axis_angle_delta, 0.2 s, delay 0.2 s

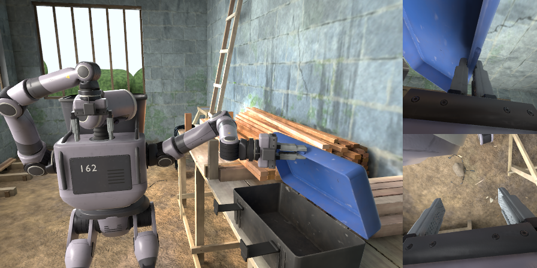R 279 10 336, 0 0 -100, 0 100 0, 94. L 521 618 316, 36 93 0, 0 0 100, 13. Camera 1208 178 552, -95 20 -23, 20 98 0

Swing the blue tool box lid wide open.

right position: 0.0 0.0 0.0
left position: -0.6 7.5 1.7; rotation: -1.00 0.07 -0.02 2.2; gripper: 0.9
